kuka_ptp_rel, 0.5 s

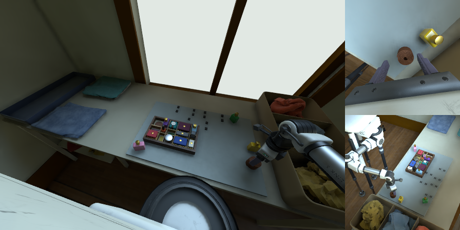R joints 102 100 -95 116 -83 81 -39, 558 -304 92, 0 1 -100, 79 -61 -1, 76. Torso joints 610. Base. Camera 246 20 620, 65 18 -74, 26 -97 0

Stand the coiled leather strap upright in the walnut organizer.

PTP_REL {A1 0.30, A2 -0.90, A3 -1.41, A4 -1.41, A5 -1.26, A6 -0.79, A7 -1.51}
